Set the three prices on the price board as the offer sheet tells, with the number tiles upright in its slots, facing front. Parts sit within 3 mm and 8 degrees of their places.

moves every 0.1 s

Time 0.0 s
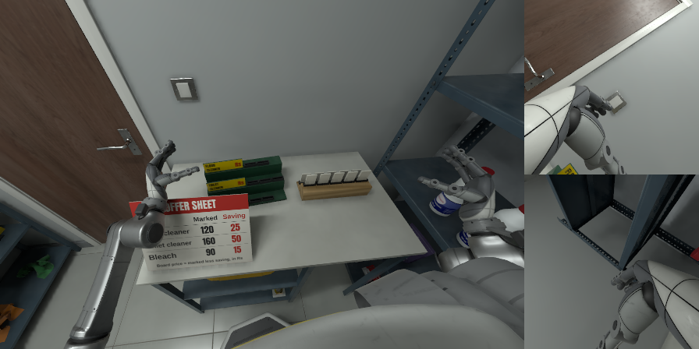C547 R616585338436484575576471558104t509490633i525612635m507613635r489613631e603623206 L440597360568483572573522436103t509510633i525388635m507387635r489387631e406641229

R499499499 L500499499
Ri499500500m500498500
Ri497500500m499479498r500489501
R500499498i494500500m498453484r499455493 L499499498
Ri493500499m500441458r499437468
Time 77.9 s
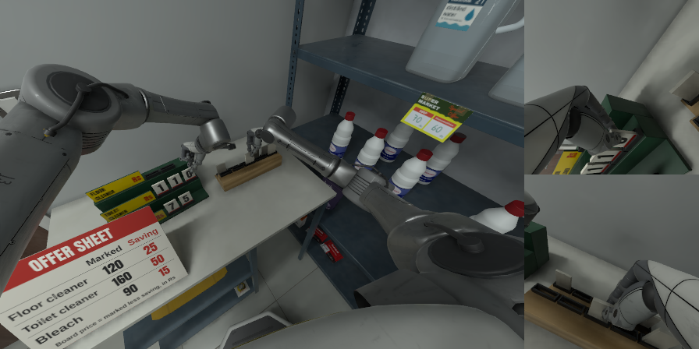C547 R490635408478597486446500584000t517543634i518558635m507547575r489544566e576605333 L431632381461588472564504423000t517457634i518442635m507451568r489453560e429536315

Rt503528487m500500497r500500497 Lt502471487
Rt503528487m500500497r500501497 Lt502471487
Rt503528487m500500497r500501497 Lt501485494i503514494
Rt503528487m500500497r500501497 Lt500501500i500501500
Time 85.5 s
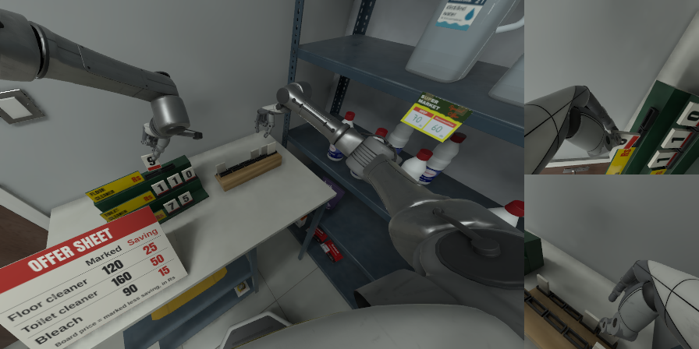C547 R503622428477596483434497575017t515527634i516575635m507546580r489543571e576587343 L407606372454585476554506416000t517459634i518443636m507451567r489453560e412508302

R518516531500517496500 L467509507504481498500e488528507
R511518519500512497500 L483515503503489500500e498523508
R506515508500507498500 L495513500502496501500e503517508
L500507498
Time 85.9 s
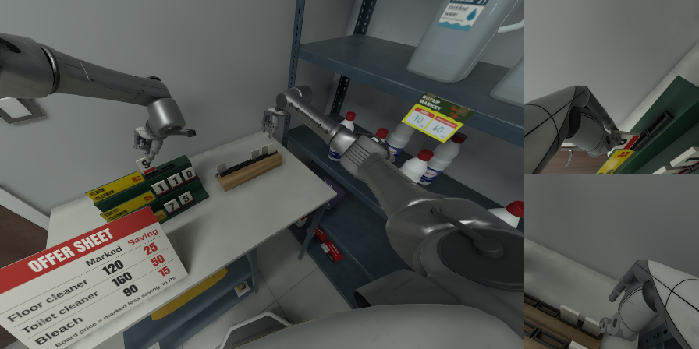C547 R508629436478596485445501584017t515527634i516575635m507546580r489543571e573587343 L401612374458587472566508425000t517459634i518443636m507451567r489453560e409516304

hold
hold
R498499498
hold
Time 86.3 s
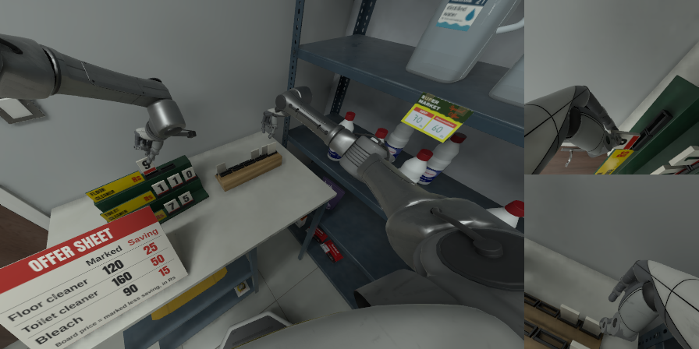C547 R508629436478597486446500584017t515527634i516575635m507546580r489543571e572587344 L401612374458586473565508425000t517459634i518443636m507451567r489453560e409516305

hold
R499499498 L500499499
R499499498 Lt506470486i505528486
hold
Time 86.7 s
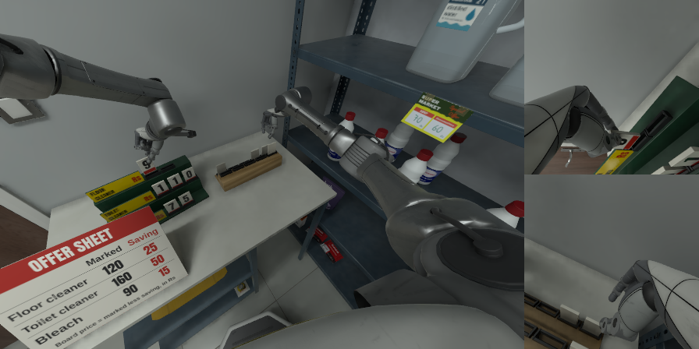C547 R507629436478597486446500584017t515527634i516575635m507546580r489543571e572587344 L401612374458586473565508425000t517459634i518443636m507451567r489453560e409516305

hold
L498502499500506496500
L498503499500511493500
L498502498500508495500
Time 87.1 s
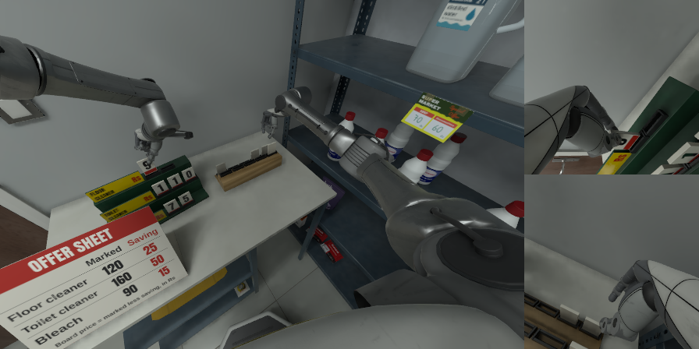C547 R507629436478597486445500584017t515527634i516575635m507546580r489543571e572587344 L401614374461589476558504419000t517459634i518443636m507451567r489453560e405515303

L498502498
hold
hold
hold
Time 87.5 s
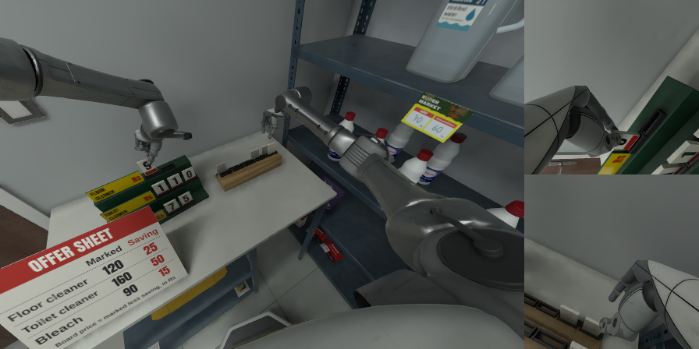C547 R507629436478597486446500584017t515527634i516575635m507546580r489543571e572587344 L401614374461589477558504418000t517459634i518443636m507451567r489453560e404515302

hold
hold
hold
hold
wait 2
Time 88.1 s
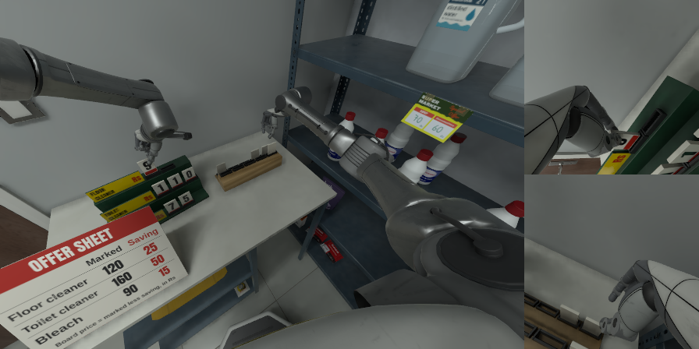C547 R507629436478597486446500584017t515527634i516575635m507546580r489543571e572587344 L401614374461589477558504418000t517459634i518443636m507451567r489453560e404515302

R500509497t501503500i500497500 L500500498500499501500
R500520497501501500500t501504500i500496500 L500501498500498502500
R501530497i500495500 L500503498
R501534498t501503500i500495500 L500505498
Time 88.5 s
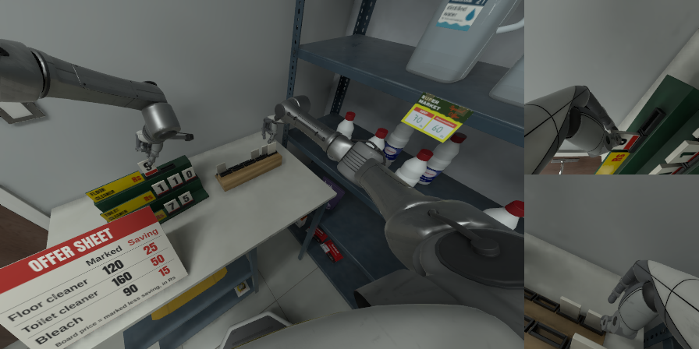C547 R508639436478597486446500584011t515531634i517571635m507546580r489543571e571591342 L401615374460588476559505419000t517459634i518443636m507451567r489453560e406516303

R499530497t500503500i500495500 L499508498
R499520498i500495500 L499509499
R499509498t500503500i500495500 L499505498
Rt500503500i500495500 L500501498
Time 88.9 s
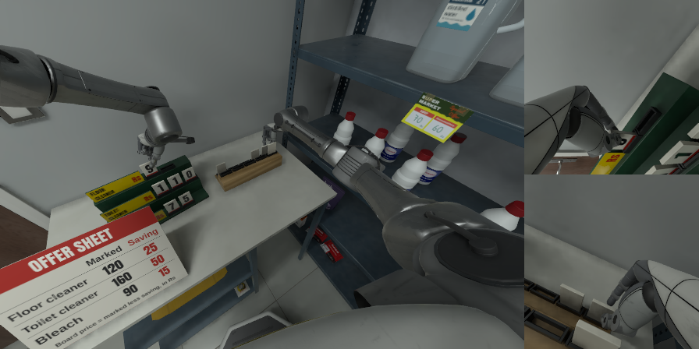C547 R508647436478597486446500584005t516534634i517565636m507547580r489543571e569594341 L401618374460588476559505419000t517459634i518443636m507451567r489453560e406518304

Rt501503500i501495500
Rt501503500i501495500
Rt501503500i501495500
Rt500503501i500495500
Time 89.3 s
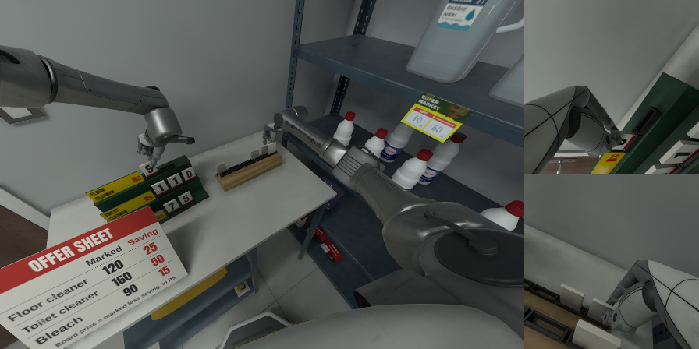C547 R508647436478597486446500584000t516538634i518559636m507547580r489543571e568594341 L401618374460588476559505419000t517459634i518443636m507451567r489453560e406518304

Rt500503501i500495500
Rt499500500i500497500
Rt501511496i502488495m500500499r500500499
Rt502522491i504479490m500500497r500500497
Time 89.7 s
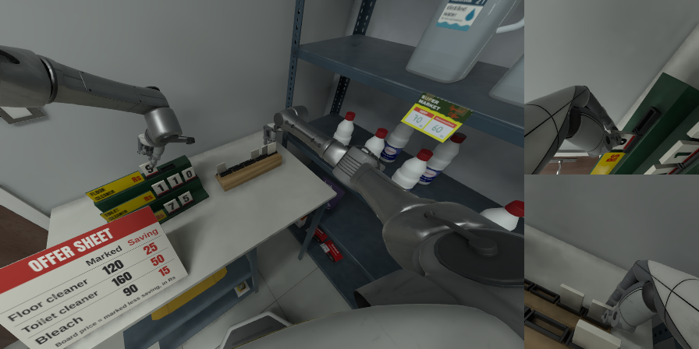C547 R508647436478597487446500584000t517538634i518556635m507547580r489543570e568594341 L401618374460588476559505419000t517459634i518443636m507451567r489453560e406518304

Rt504530486i506473485m500500496
Rt503529487r500500497
Rt503529488i505472486m500500497r500500497
Rt503528488m500500497r500500497
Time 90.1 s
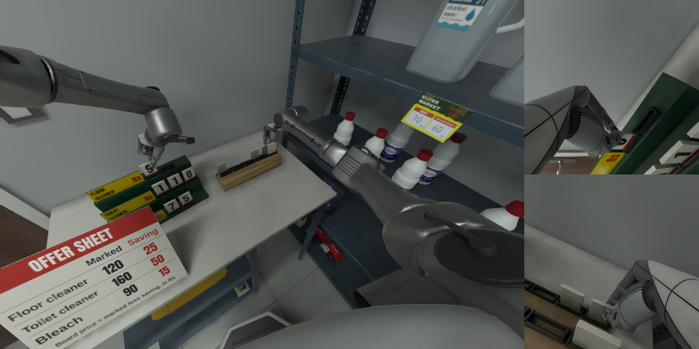C547 R508647436478597487446500584000t517540634i518556635m507547575r489543566e568594341 L401618374460588476559505419000t517459634i518443636m507451567r489453560e406518304

R500498497t503528488m500500497r500500497
Rt503528487m500500497r500501497
R500498498t503528488m500500497r500501497
R500498498t503528488m500500497r500501497
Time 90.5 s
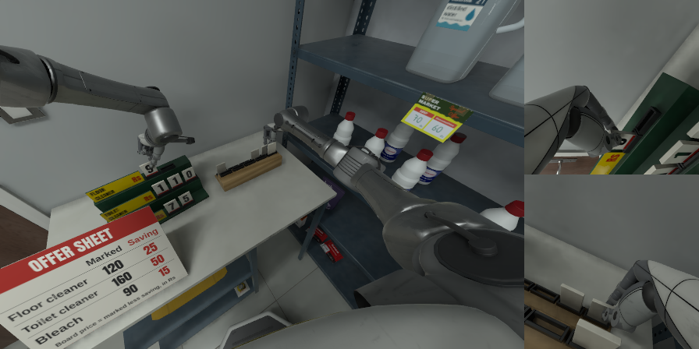C547 R508647436478597487446500584000t517540634i519556636m507547571r489544563e569594341 L401618374460588476559505419000t517459634i518443636m507451567r489453560e406518304

Rt503528488m500500497r500501498
Rt503528487m500501497
R500497498t503528487r500502499 Lt503485494i502515494
R500495498t503528487m500501499 L499501498t500499500i500501500
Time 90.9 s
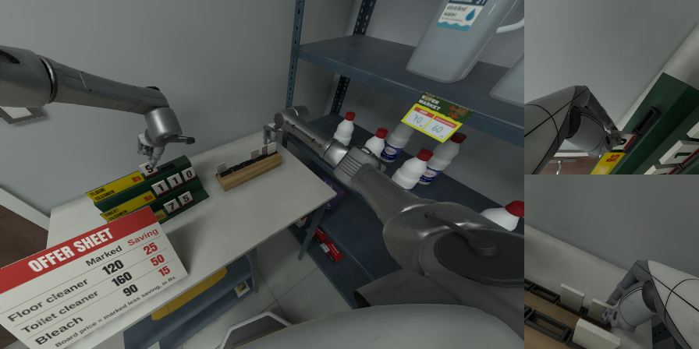C547 R508647436478597487446500584000t517540634i519556636m507548568r489546561e569594341 L401618374460588476559505419000t517459634i518443636m507451567r489453560e406518304

R499491498t503528488m500501499 Lt500501500i500499500
R499486498t503528488i505471485
R500479497500498500500t503528488 Lt500500499i500500499
R501472496500495501500t503528488 L499499498t500501500i500499500
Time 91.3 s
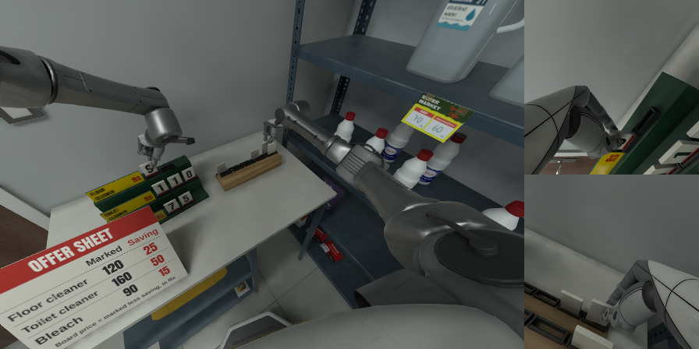C547 R508640436478597486445499583000t517540634i518556636m507549567r489547560e571593341 L401619374460588476559505419000t517461634i517441636m507451567r489453560e406519304

R499468492501491502500t503528487 L499497498t500504500i500495500m500500501
R494468486501488502500t503528487 L499495499t499509500i499489499m500500502r500502505
R486471477502484503500t503528487 L500489498t498511500i499488499m500502507
R476476468502479504500t503528487 L501481498t498511500i499488500m500501505r500501506
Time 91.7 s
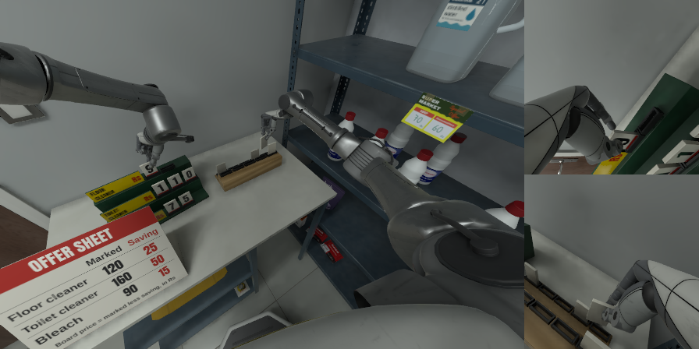C547 R504628429478596485429495571000t517540634i518556636m507549567r489547560e575589342 L401616374460588476559505419013t515470634i517430635m507453572r489455565e406517303

R468483462502475505500t503528488 L507478495500502500500i499492500m499501508r500501506
R465487461502473506500t503528488 L518481489500507501500t500503500r500501505
R464490460502472506500t503528488 L531484484500515502500i500498500m500500506r500502504
R464491460502471506500t503528487 L542488480499524503500m500500502r500501502
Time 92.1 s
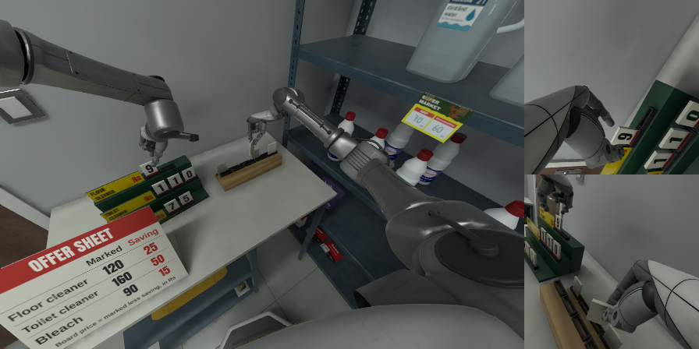C547 R490623412478595480408486538000t517540634i518556636m507549567r489547560e573590342 L411608370454587483545506411020t514475634i516423635m507453579r489456571e407509301

R463492460503470506500t503528487 L545490478499530503500m500500502
R463493460503470506500t503528487 L542492478499531503500
R463494459502471506500t503528487 L539494479498531503500
R464494459502471506500t503528488 L537495480498531503500e506484493
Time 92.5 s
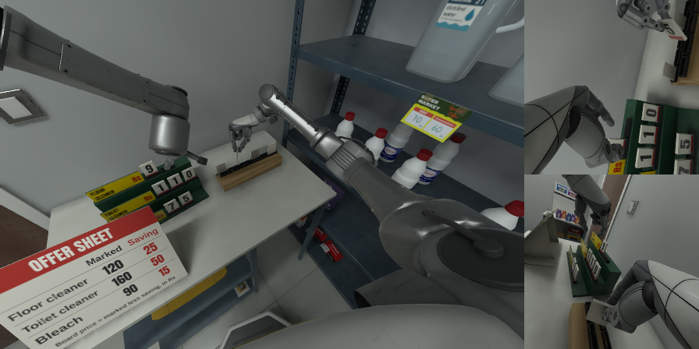C547 R475621396479595475403477495000t517540634i518556636m507549567r489547560e563591344 L429605362447584505499505400020t514475634i517423635m507453580r489457571e410498297

R465495458502472506500t503528488 L536495480499531503500e504485492
R466495457502474505500t503528488 L535495481499532503500e501488492
R469495454502476505500t503528487 L536495481499532503500
R474495452502478504500t503528487e480501498 L536495480498531503500
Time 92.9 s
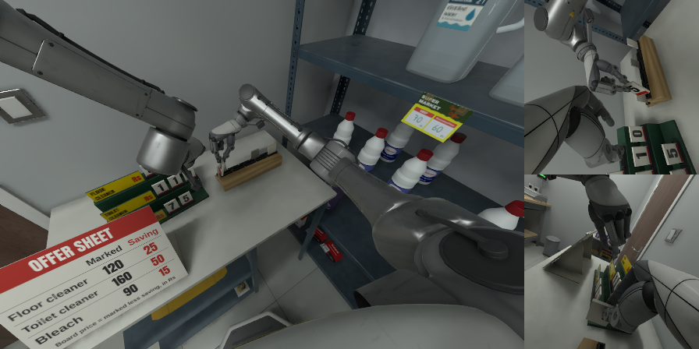C547 R462619378482594472413471459000t517540634i518556636m507549567r489547560e552591344 L445603355450582529453503412020t514475634i517423635m507453580r489457571e412492293

R483494452502483503500t503528487i505472485 L538495480498531503500
R493490456501490502500t503528487 L540495480499531502500
R499489463500495501500t503528488 L541496481499529502500
R501489473t503528487 L539497484499525502500
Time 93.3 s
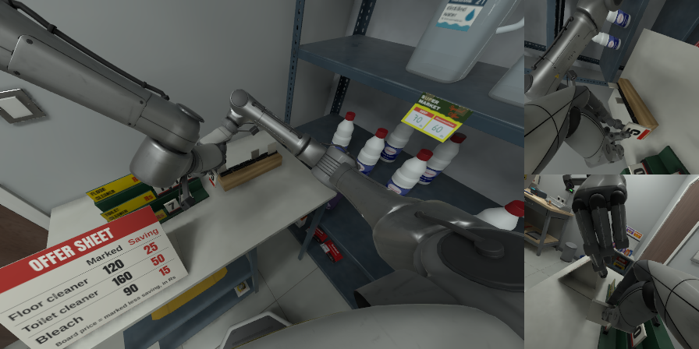C547 R459615361484595472420471447000t517540634i518556635m507549567r489547560e553595342 L462601348463580547420498440020t514475634i517423635m507453580r489457571e413488291

R501491482t503528487 L531500489499517501500
Rt503528487 L519504496499509500500
Rt503528487 L508505500
R499499499499500500500t503528487
